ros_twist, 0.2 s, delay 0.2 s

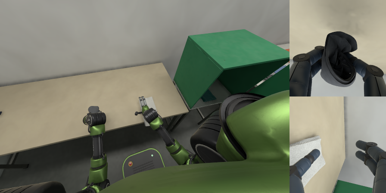R 510 -130 930, 95 0 -31, 31 0 95, 71, tips 0 -45 145, 12 43 146, -12 44 147. L 512 235 922, 61 -1 -79, -5 100 -5, 14, tips 0 16 145, 12 -15 147, -12 -16 147. Base. Head -18 55. Camera 102 -23 1617, 54 -18 -82, -31 -95 0

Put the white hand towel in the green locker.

right_twist: {linear: {x: 0.000, y: 0.000, z: 0.000}, angular: {x: 0.00, y: 0.00, z: 0.00}}
right_gripper: {position: 0.072}
right_thumb: {thumb_x: 0.000, thumb_y: 0.000, thumb_z: 0.000}
right_index: {index_x: 0.000, index_y: 0.000, index_z: 0.000}
right_middle: {middle_x: 0.000, middle_y: 0.000, middle_z: 0.000}
left_twist: {linear: {x: 0.000, y: 0.000, z: 0.000}, angular: {x: 0.00, y: 0.00, z: 0.00}}
left_gripper: {position: 0.000}
left_thumb: {thumb_x: 0.000, thumb_y: 0.000, thumb_z: 0.000}
left_index: {index_x: 0.000, index_y: 0.000, index_z: 0.000}
left_middle: {middle_x: 0.000, middle_y: 0.000, middle_z: 0.000}
cmd_vel: {linear: {x: -0.041, y: -0.008}, angular: {z: -0.01}}
head: {pan: 0.00, tilt: 0.00}
